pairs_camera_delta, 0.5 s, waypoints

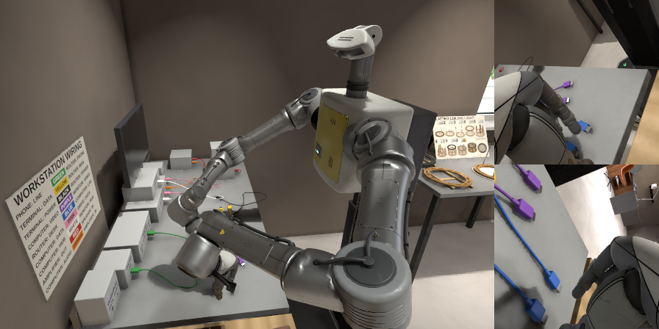R -106 349 921, 1 99 -14, 100 -1 3, 19, tips 14 26 134, 16 76 135, 7 47 80, -11 44 71. L -61 341 771, -9 88 46, -46 37 -81, 19, tips 15 -26 134, 16 -75 135, 7 -47 80, -11 -43 71. Base. Camera 776, 1 -91 -42

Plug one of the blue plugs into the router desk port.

R: position x=-1 y=+50 z=+24 rotation rx=-0.4 ry=-1.7 rz=-0.5 grip=-1 thumb thumb_x=+0 thumb_y=+0 thumb_z=+0 index index_x=+0 index_y=+0 index_z=+0 middle middle_x=+0 middle_y=+0 middle_z=+0 ring ring_x=+0 ring_y=+0 ring_z=+0 | L: position x=+0 y=+0 z=+0 rotation rx=-0.1 ry=+0.0 rz=+0.0 grip=-1 thumb thumb_x=+0 thumb_y=+0 thumb_z=+0 index index_x=+0 index_y=+0 index_z=+0 middle middle_x=-1 middle_y=+0 middle_z=-1 ring ring_x=+0 ring_y=+0 ring_z=+0 | base forward=+0 left=+0 turn_left=+0.0
